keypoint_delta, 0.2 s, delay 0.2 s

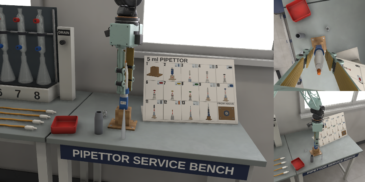R -35 262 930, 0 100 0, 41 0 91, 48. Base. Camera 430, 1 29 96, 100 -5 0

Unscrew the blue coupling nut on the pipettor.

R499500500470500528533500472 B500500500
